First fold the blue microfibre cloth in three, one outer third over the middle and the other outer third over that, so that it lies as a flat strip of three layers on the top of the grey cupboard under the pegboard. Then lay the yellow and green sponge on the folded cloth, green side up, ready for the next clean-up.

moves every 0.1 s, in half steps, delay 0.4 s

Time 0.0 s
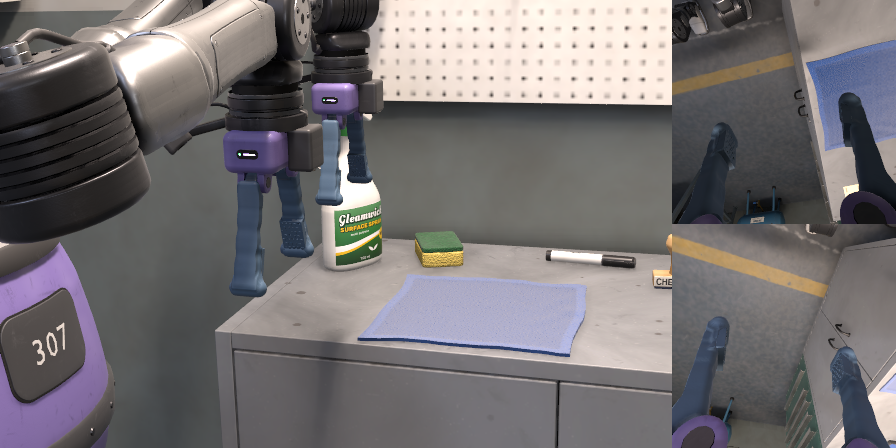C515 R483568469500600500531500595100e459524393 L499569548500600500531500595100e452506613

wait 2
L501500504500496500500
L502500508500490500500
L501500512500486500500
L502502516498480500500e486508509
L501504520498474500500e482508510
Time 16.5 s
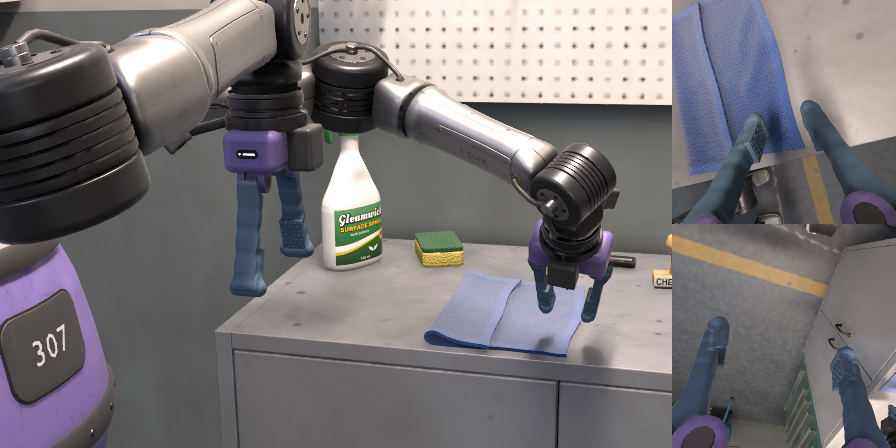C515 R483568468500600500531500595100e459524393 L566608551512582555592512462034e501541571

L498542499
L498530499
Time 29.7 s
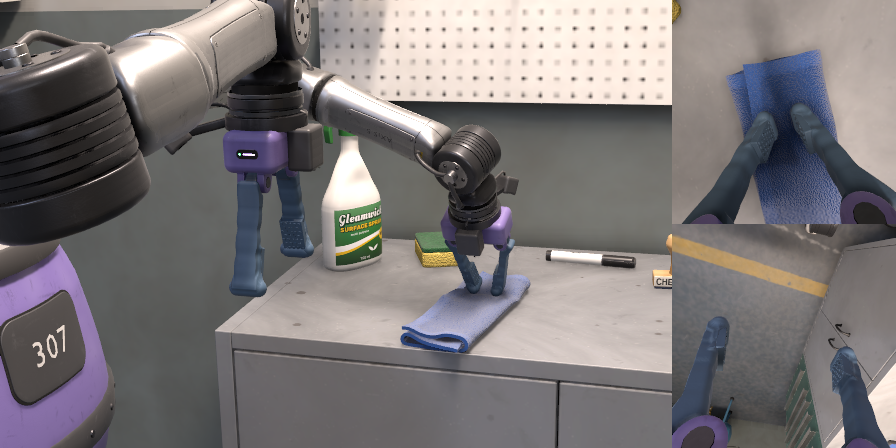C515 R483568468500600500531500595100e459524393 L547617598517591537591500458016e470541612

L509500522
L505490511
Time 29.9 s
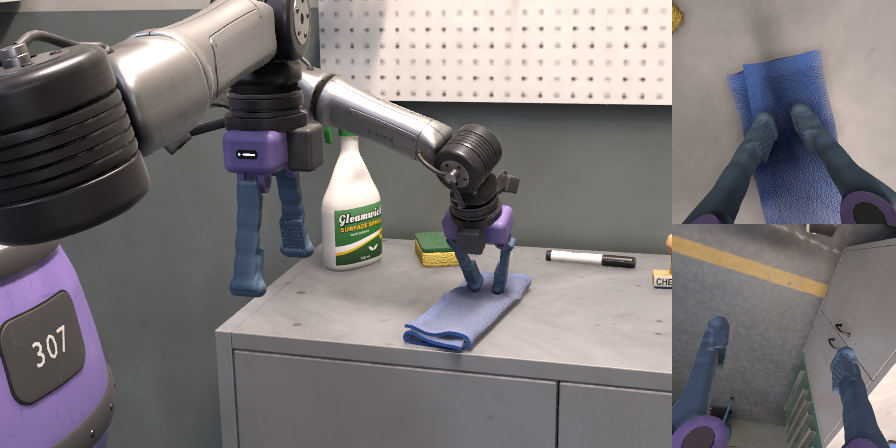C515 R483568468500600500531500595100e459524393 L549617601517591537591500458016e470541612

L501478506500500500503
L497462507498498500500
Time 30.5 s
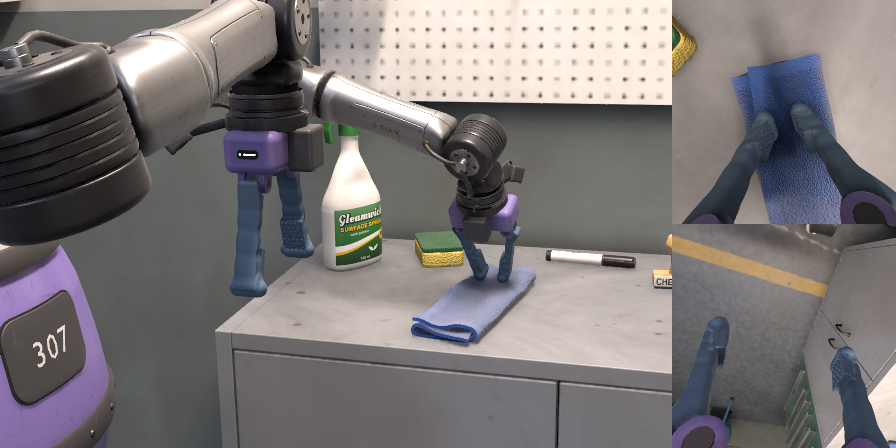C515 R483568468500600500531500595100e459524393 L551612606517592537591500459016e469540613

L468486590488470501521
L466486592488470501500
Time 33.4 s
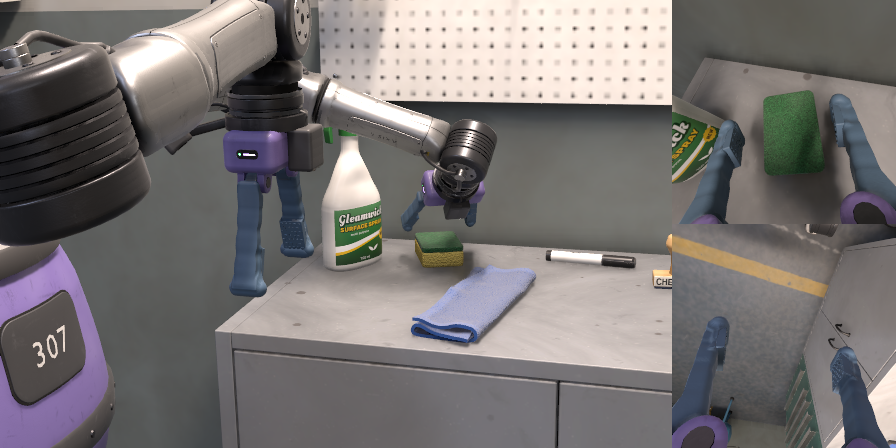C515 R483568468500600500531500595100e459524393 L535608649487564575598500517085e468544613

hold
L498500500500500500497
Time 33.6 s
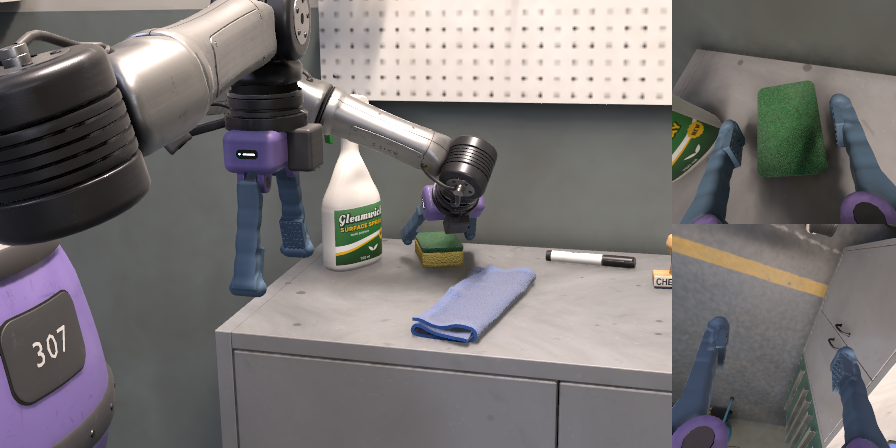C515 R483568468500600500531500595100e459524393 L535613649486564576598500517085e469545612

hold
hold
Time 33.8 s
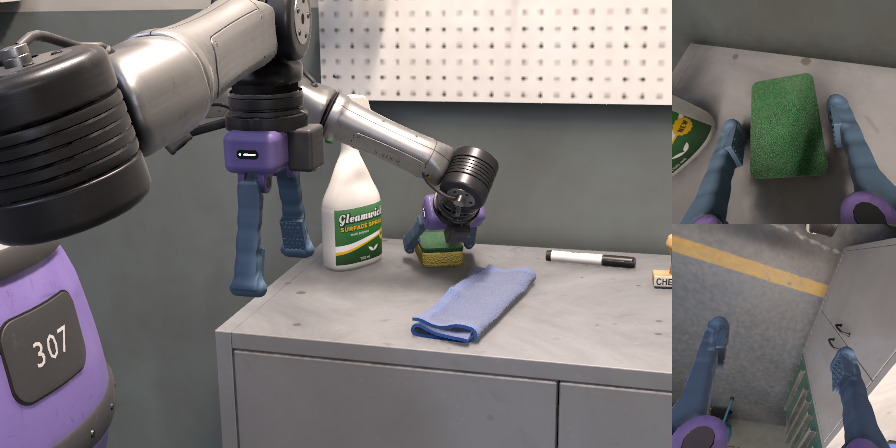C515 R483568468500600500531500595100e459524393 L535615649486564576598500517059e470545611

L500498500
L501480494
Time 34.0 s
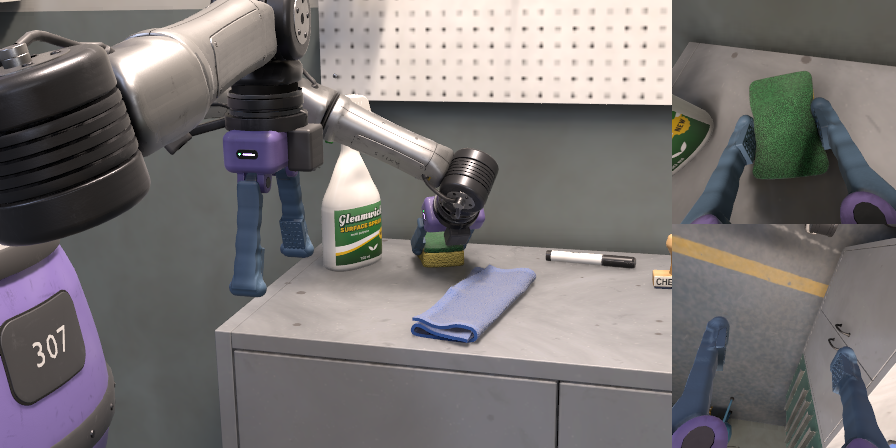C515 R483568468500600500531500595100e459524393 L535615649487564576598500517051e470545612

L502462489
L503452487
L501456487
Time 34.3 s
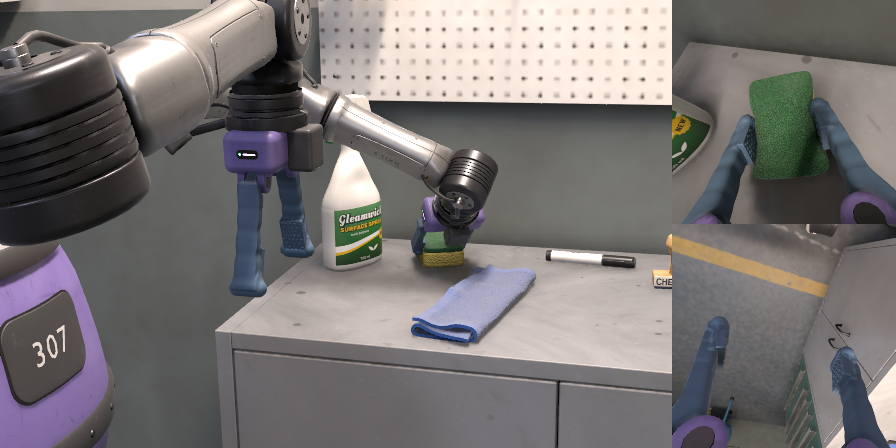C515 R483568468500600500531500595100e459524393 L535615649487564576598500517051e470545612

L500474492
hold
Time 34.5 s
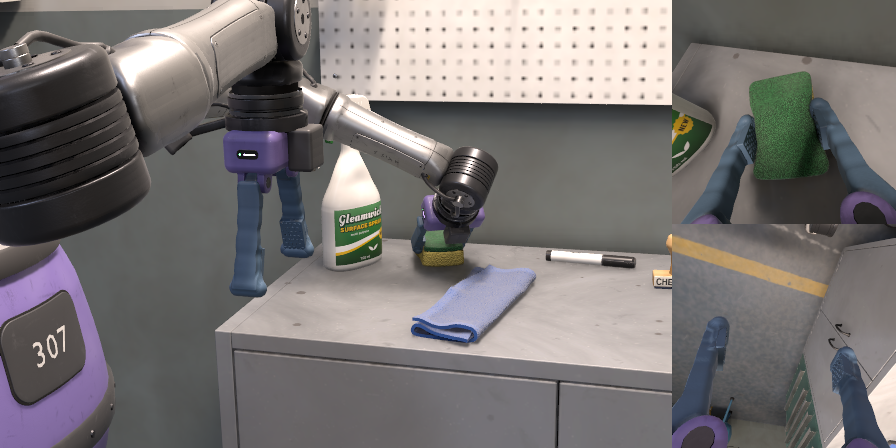C515 R483568469500600500531500595100e459524393 L535612648487564576598500517051e468544613

L500500500500500500500
hold
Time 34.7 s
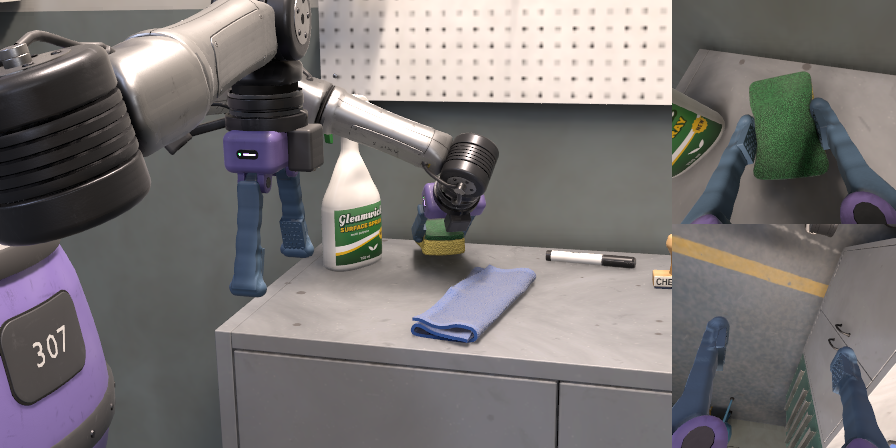C515 R483568468500600500531500595100e459524393 L535607646487564576599500517051e467543613

L501500498
L503500485500504500500
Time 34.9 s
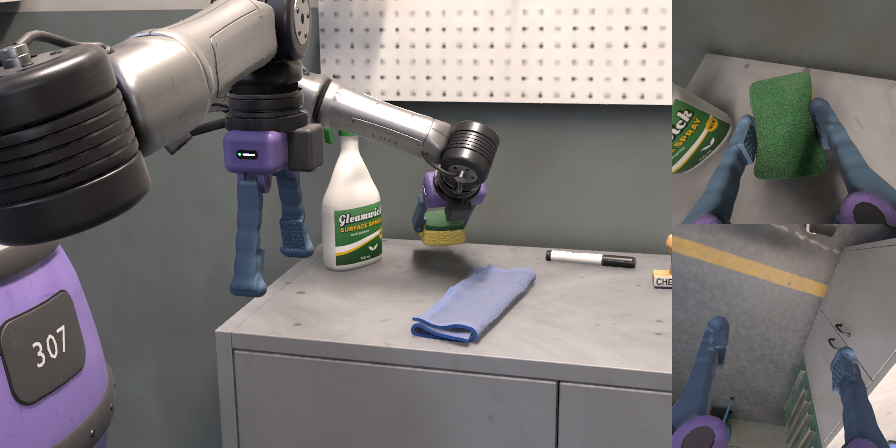C515 R483568468500600500531500595100e459524393 L535604646487564576598500517051e467543613

L505500468500510500500
L507498441500518500500
L511500415500524500500e500492500
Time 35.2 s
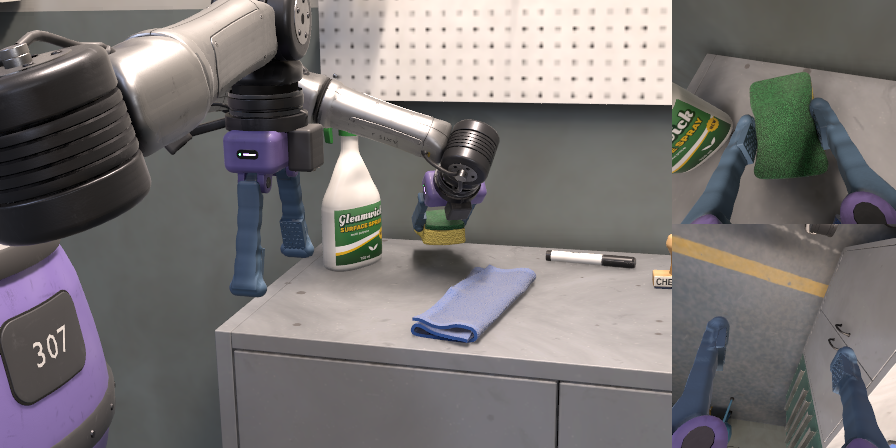C515 R483568469500600500531500595100e459524393 L535604646487564576598500517051e467543613

L514500402500528500500e509492496
L515500396500528500500
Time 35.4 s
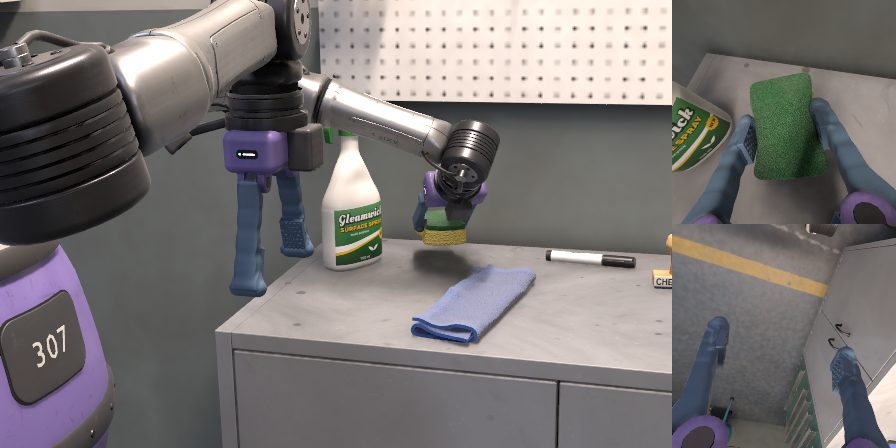C515 R483568469500600500531500595100e459524393 L535604643488564576599500515051e467543614

L515500396500528500500
L515500396498530500500
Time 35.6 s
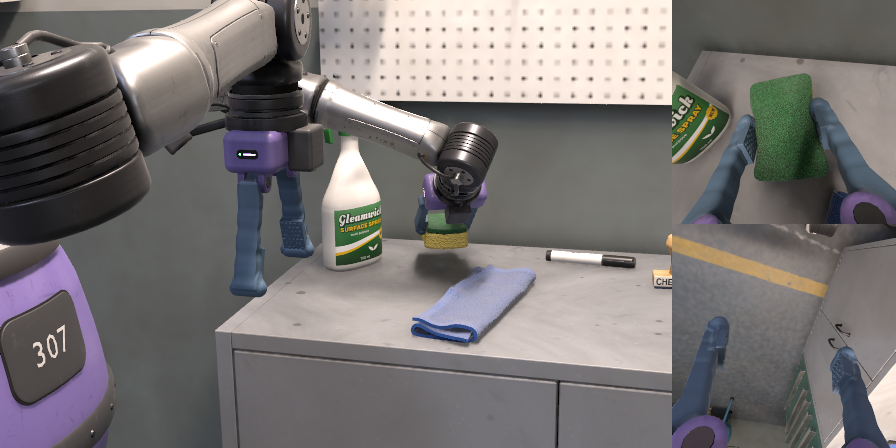C515 R483568469500600500531500595100e459524393 L536604636495564577600500507051e466542614

L513498396498530500500
L513500398500528500500
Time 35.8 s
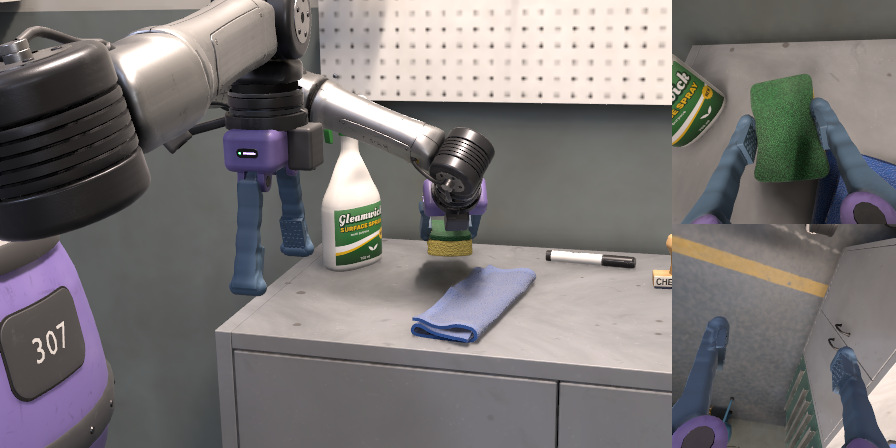C515 R483568469500600500531500595100e459524393 L538604624503564577600500496051e468542613

L512508413500524500500e533498476
L509514434500520502500e528494479
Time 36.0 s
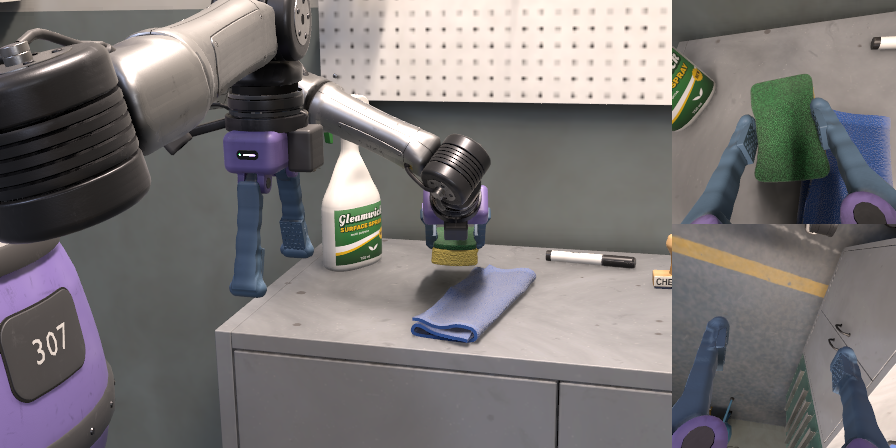C515 R483568469500600500531500595100e459524393 L539604613512564576599500485051e470542612

L505522462500512500500e517502486
L503530485
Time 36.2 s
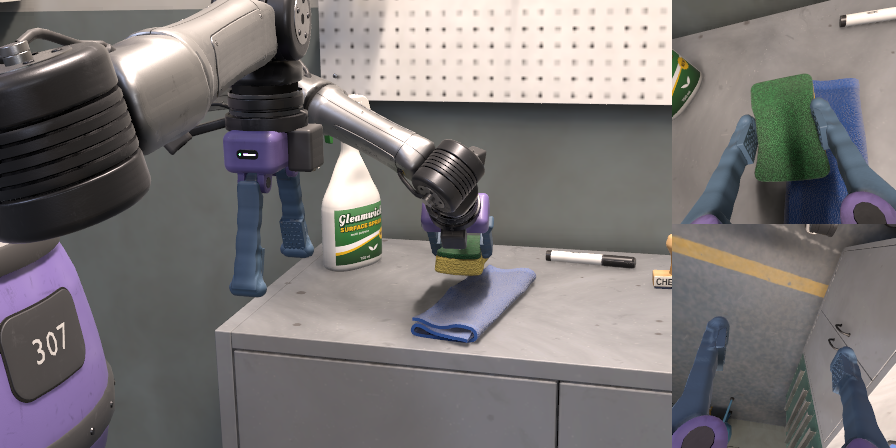C515 R483568469500600500531500595100e459524393 L541604601521564574596500473051e473543609

L501526498
L500516500
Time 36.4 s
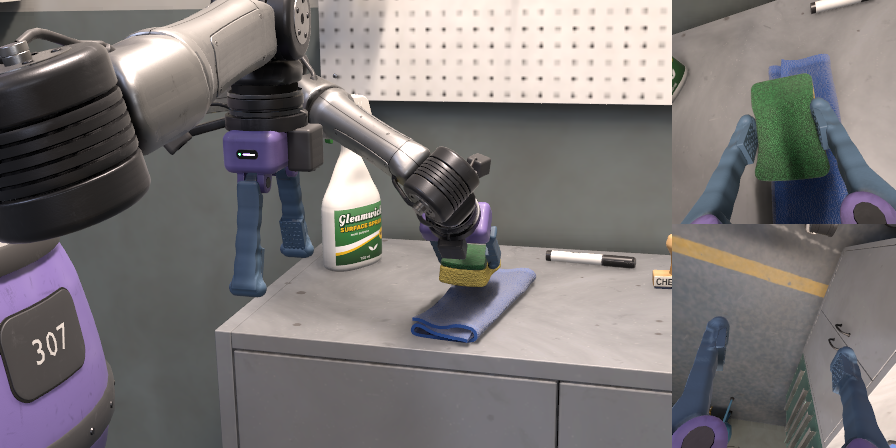C515 R483568468500600500531500595100e459524393 L542605592527564572594500465051e476542607

hold
hold
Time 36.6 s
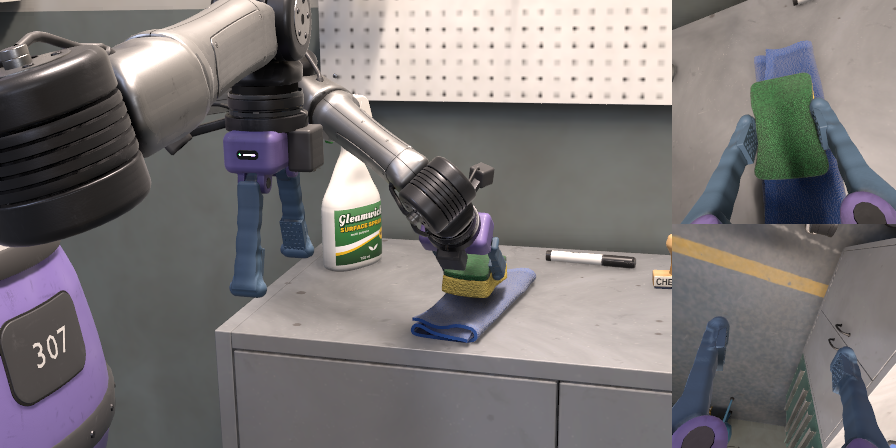C515 R483568468500600500531500595100e458524393 L542608589530564571592500462051e478543605

hold
L500502500498500500531
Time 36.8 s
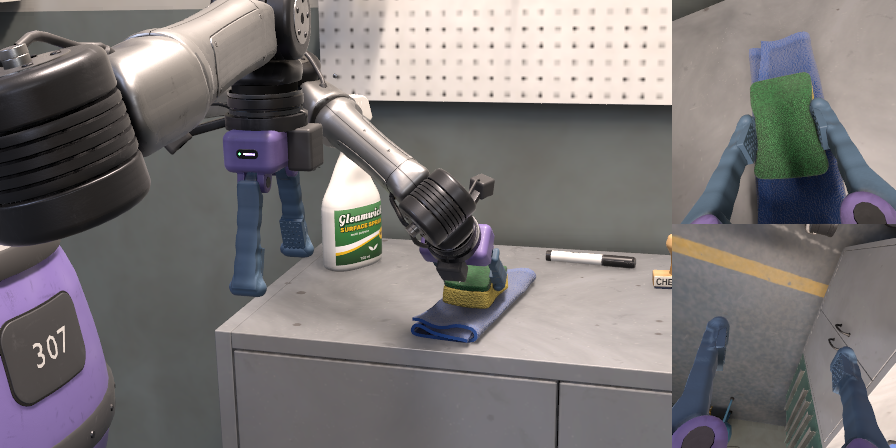C515 R483568468500600500531500595100e458524393 L542610588529564571592500462051e478544605

hold
hold
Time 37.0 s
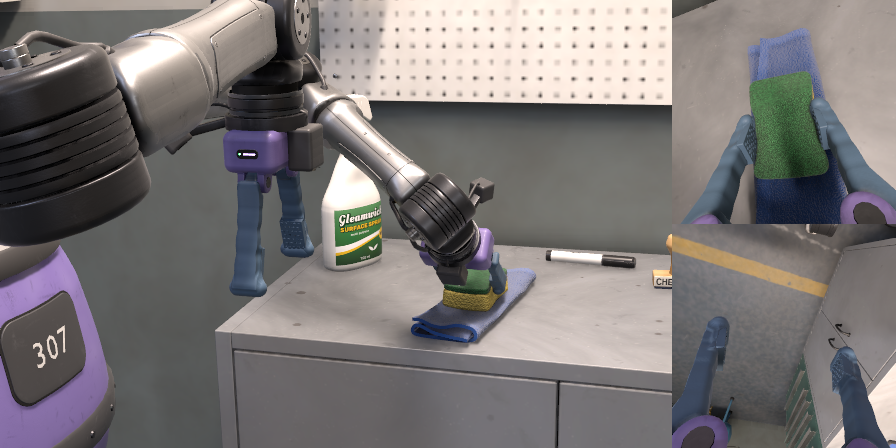C515 R483568468500600500531500595100e458524393 L542611588529564571592500462051e478544605

hold
hold
hold
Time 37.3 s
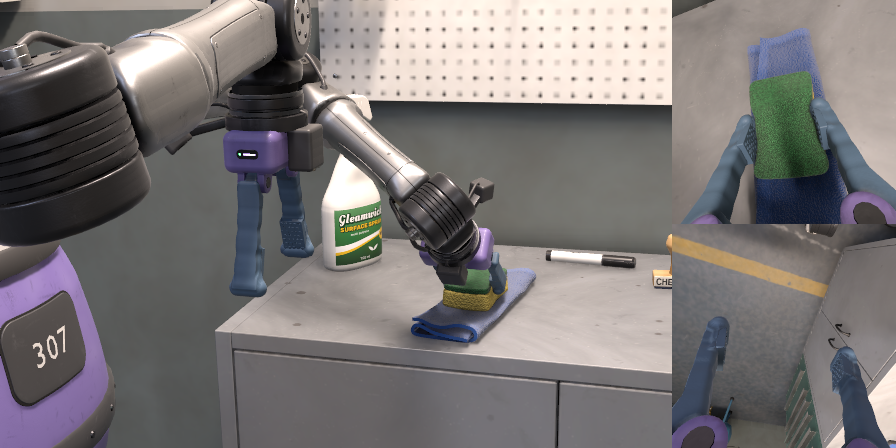C515 R483568468500600500531500595100e458524393 L542611588529564571592500462051e478544605

L500494500
L500484498
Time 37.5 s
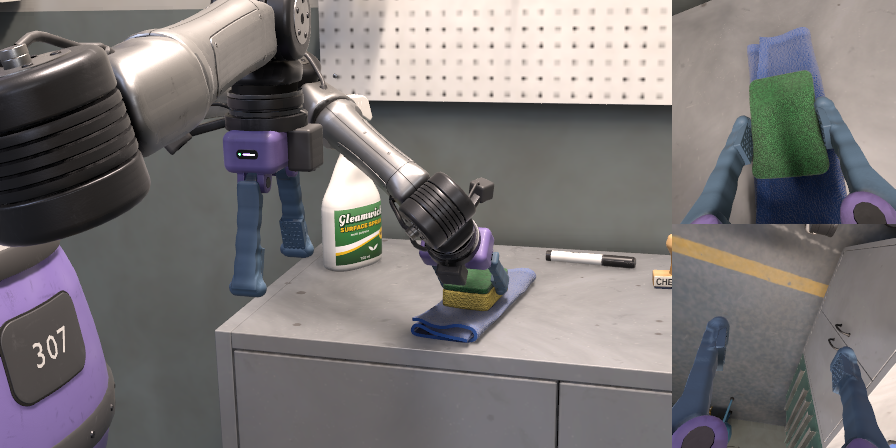C515 R483568468500600500531500595100e459524393 L542611588529565570592500462080e478544605

L497468495
L492450492
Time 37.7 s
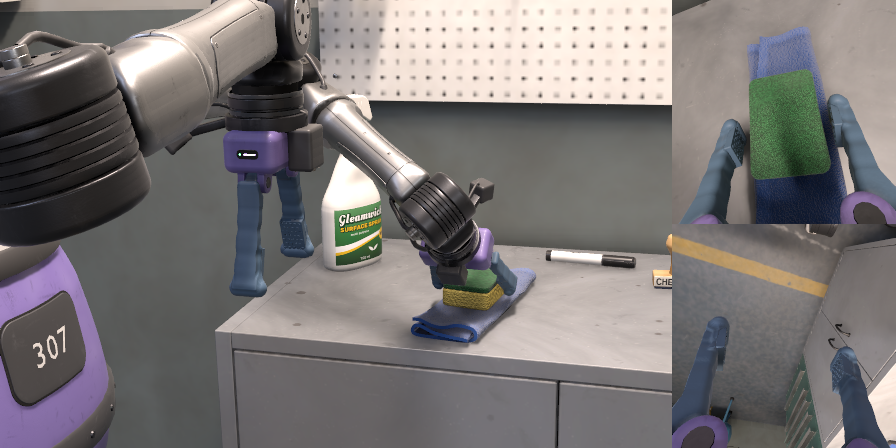C515 R483568468500600500531500595100e459524393 L542611588529565570592500462082e478544605

L478438487502500500503
L461434482
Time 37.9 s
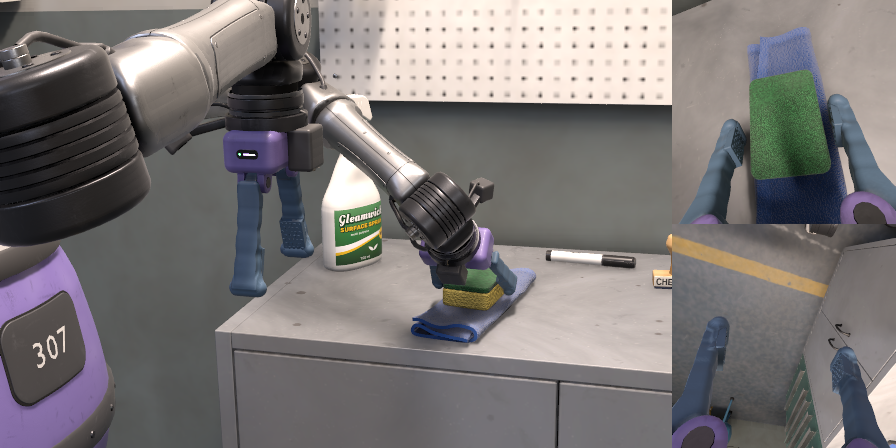C515 R483568469500600500531500595100e459524393 L542610588529565571592500462082e478543605

L446434482500500502506
L432436481
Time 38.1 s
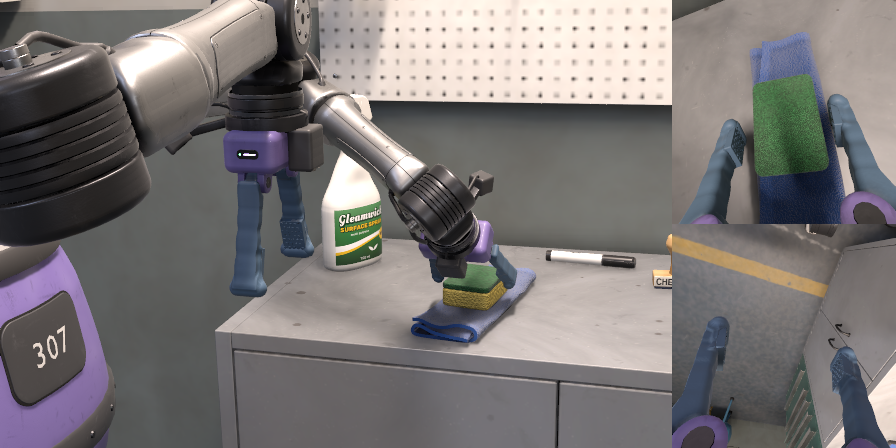C515 R483568469500600500531500595100e459524393 L542606588529565570592500462082e477542607

L434446481500500500504
L451460485e485482508
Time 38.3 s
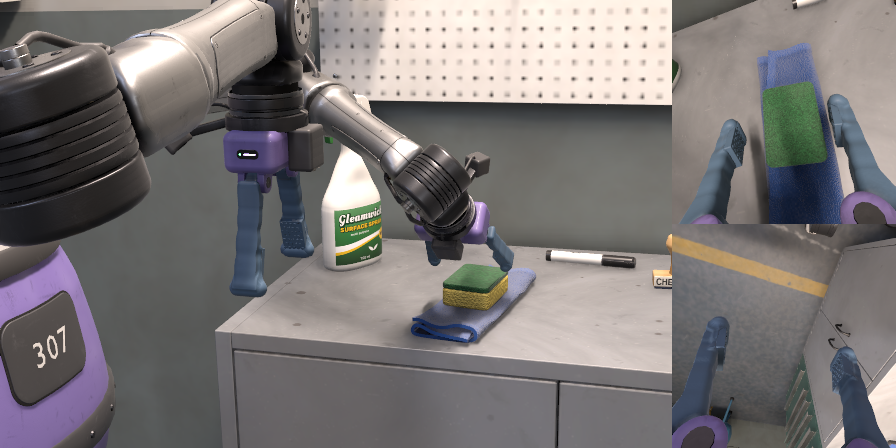C515 R483568468500600500531500595100e459524393 L538599586530564571592499462085e474541608

L464470488e494466501
L467474489e496456499
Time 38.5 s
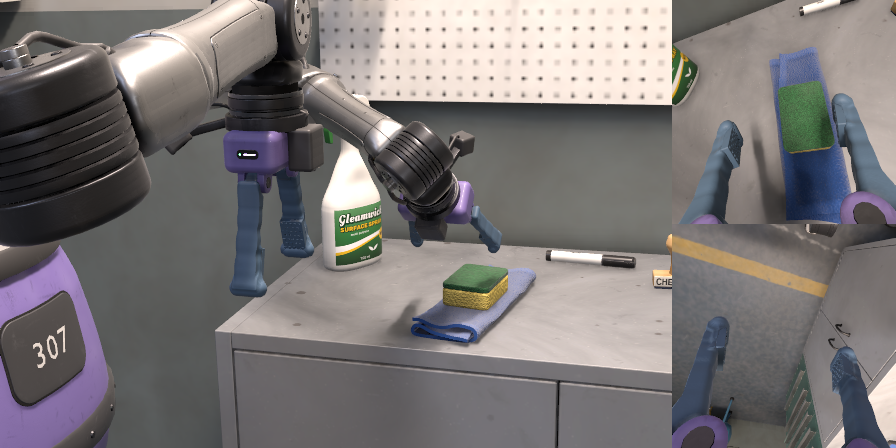C515 R483568468500600500531500595100e459524393 L532591584530564570592500461090e471540611

L469476491e495454497
L474476494e495464497
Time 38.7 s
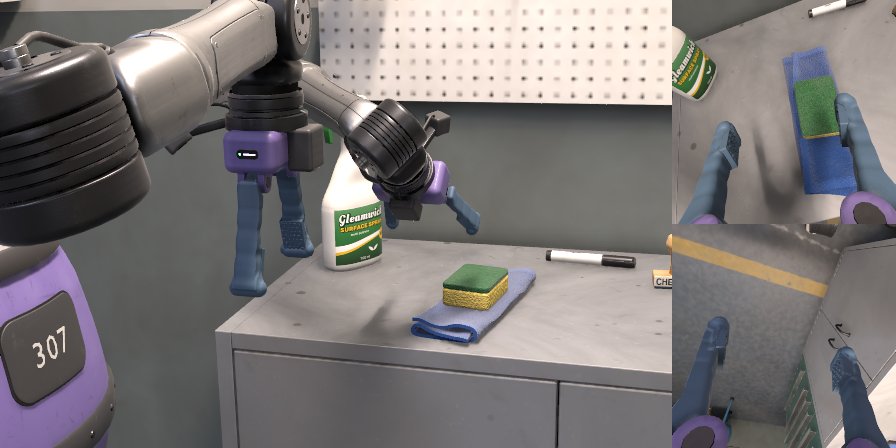C515 R483568468500600500531500595100e459524393 L525586582530564570592499461094e469538612

L483484496e496474499
L492494500
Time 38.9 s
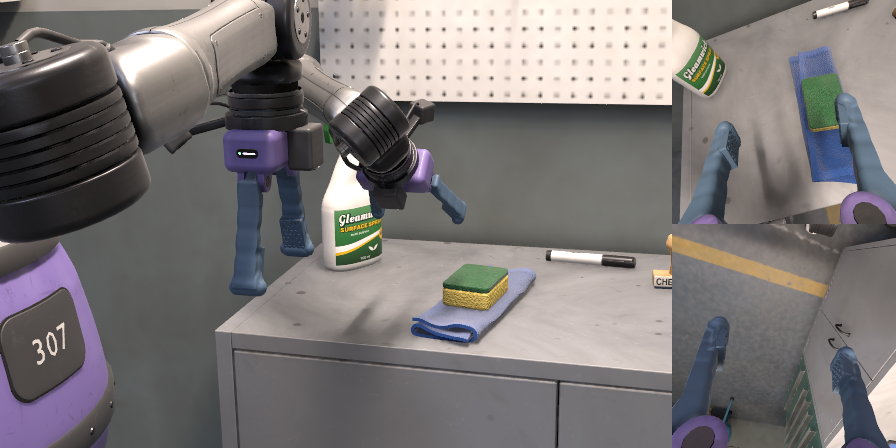C515 R483568469500600500531500595100e459524393 L521583580530564570592499461094e469533612

hold
hold
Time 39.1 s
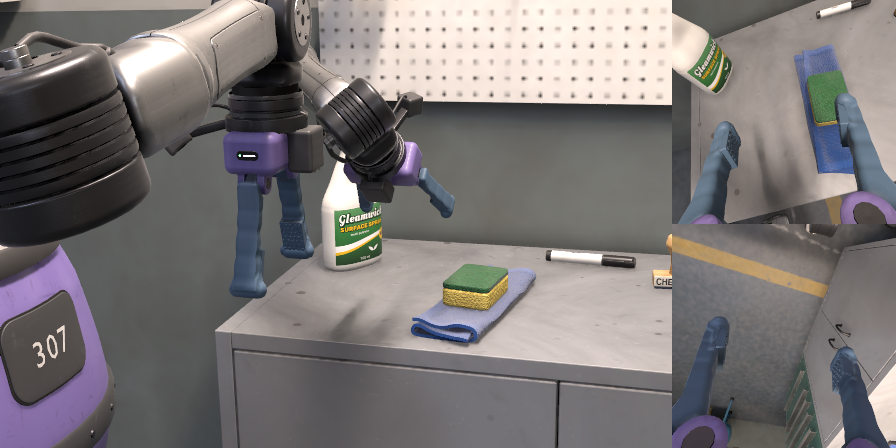C515 R483568468500600500531500595100e458524393 L518580579530564570592500461094e468529612

hold
hold
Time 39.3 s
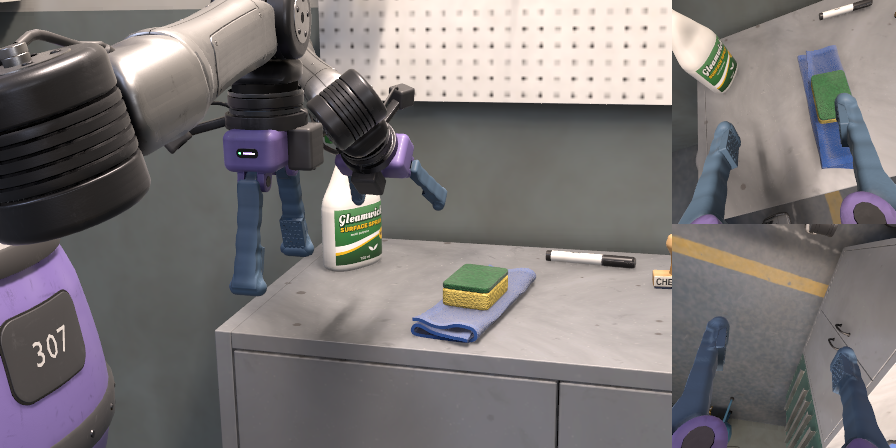C515 R483568469500600500531500595100e458524393 L516579579530564570592500461094e467528612

hold
hold
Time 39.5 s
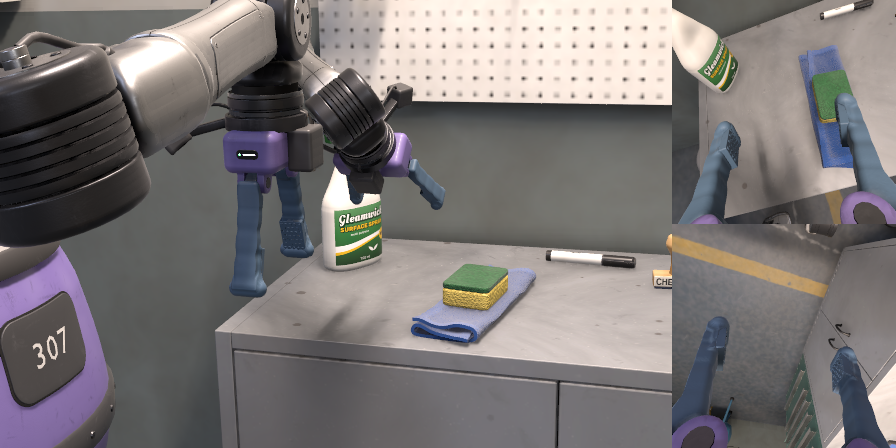C515 R483568468500600500531500595100e458524393 L516578579530564571592500461094e467528612

hold
hold
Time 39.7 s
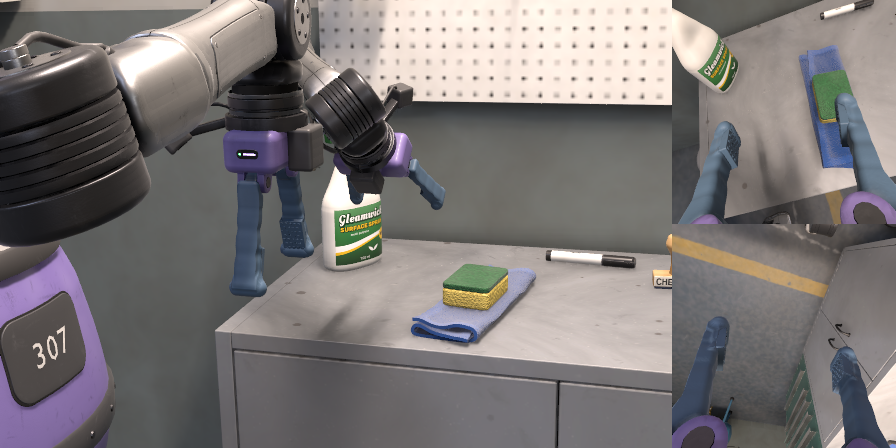C515 R483568468500600500531500595100e458524393 L516578579530564571592500461094e467528612

hold
hold
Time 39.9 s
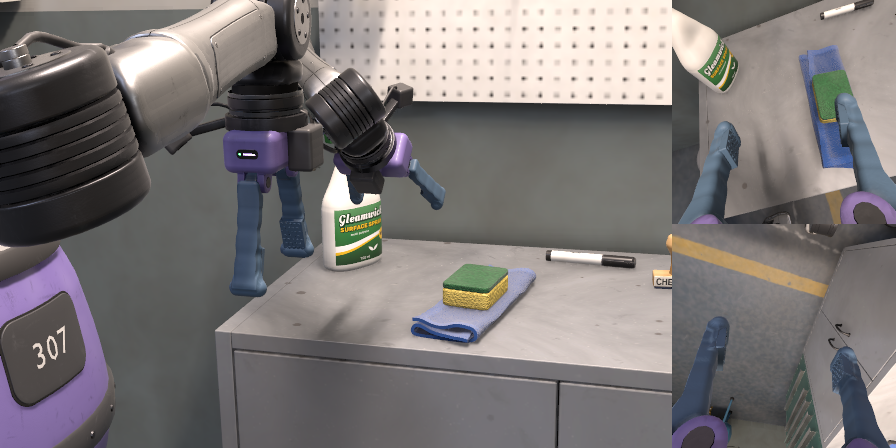C515 R483568468500600500531500595100e458524393 L516578579530564571592500461094e467528612

hold
hold
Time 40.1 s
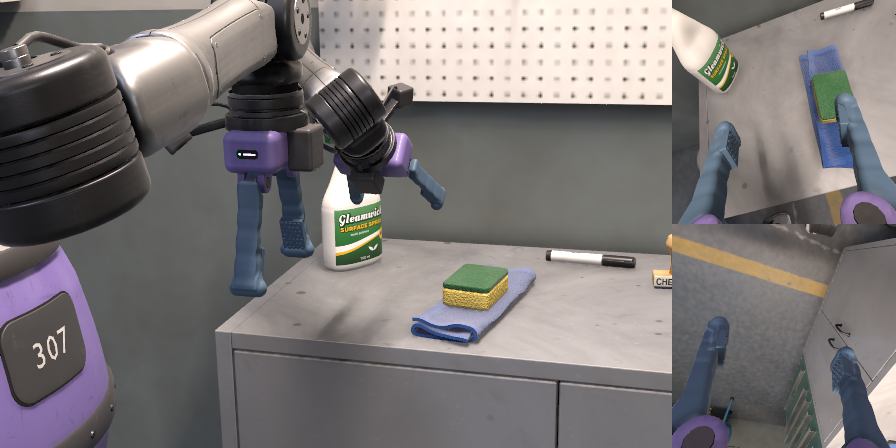C515 R483568468500600500531500595100e458524393 L516578579530564571592500461094e467528612

done
